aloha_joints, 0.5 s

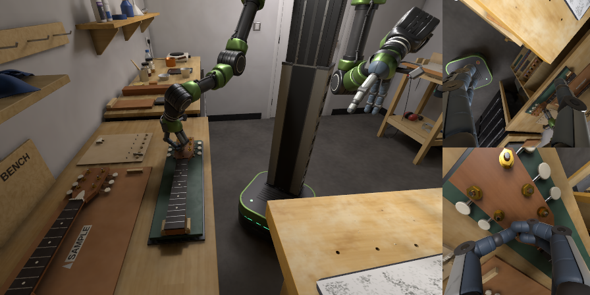R joints -1 29 59 -32 -85 -93, 641 -253 50, -1 14 -99, -10 98 14, 0, tips 0 -8 128, 12 1 127, -12 12 132. L joints 32 -4 141 40 -92 148, 440 324 298, 27 -9 -96, 91 -31 29, 126, tips 0 75 145, 12 -74 147, -12 -74 147. Torso joints 781. Base. Camera 1137 334 557, -67 -49 -56, -58 81 -2
[0.558, -0.062, 2.460, 0.706, -1.613, 2.592, 1.00, 0.000, 0.075, 0.145, 0.012, -0.074, 0.147, -0.012, -0.074, 0.147, -0.010, 0.499, 1.037, -0.556, -1.487, -1.627, 0.00, 0.000, -0.008, 0.128, 0.012, 0.001, 0.127, -0.012, 0.012, 0.132, 0.781, 0.000, 0.000, 0.000]

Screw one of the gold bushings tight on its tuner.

[0.558, -0.062, 2.460, 0.706, -1.613, 2.592, 1.00, 0.000, 0.075, 0.145, 0.012, -0.074, 0.147, -0.012, -0.074, 0.147, -0.003, 0.611, 0.848, -0.449, -1.786, -0.964, 0.00, 0.000, 0.003, 0.121, 0.012, -0.002, 0.125, -0.012, -0.003, 0.123, 0.781, 0.000, 0.000, 0.000]
